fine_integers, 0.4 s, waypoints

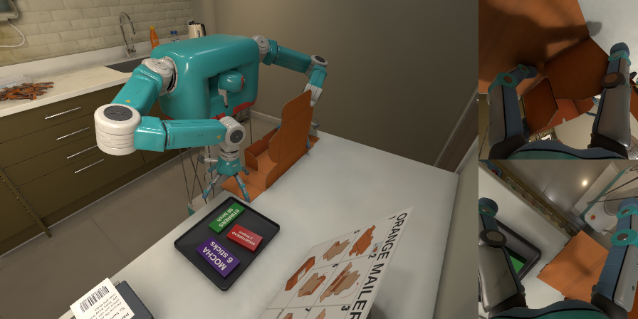R 350 -272 832, -7 -8 -99, 8 99 -8, 126, tips 0 -95 108, 95 0 109, 0 95 109, -95 0 109. L 356 107 842, -5 -61 -79, 100 2 -8, 126, tips 0 90 114, 49 0 121, 0 -82 118, -96 0 109. Base. Camera 795 -690 1377, -55 60 -58, 75 66 -3
35012,-27218,83160,-1253,-30715,1221,12610,0,-9485,10795,9537,0,10869,0,9470,10888,-9485,0,10883,35614,10680,84199,18255,19093,-6979,12610,0,8962,11402,4906,0,12147,0,-8192,11767,-9566,0,10866,0,0,0

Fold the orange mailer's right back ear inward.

42906,-30393,82990,718,-31081,1270,12588,0,-9511,10798,9499,0,10824,0,9511,10899,-9522,0,10900,35526,10693,83639,18295,19188,-7070,12610,0,8705,11593,6455,0,12012,-100,-7859,11957,-9546,0,10905,0,0,-1
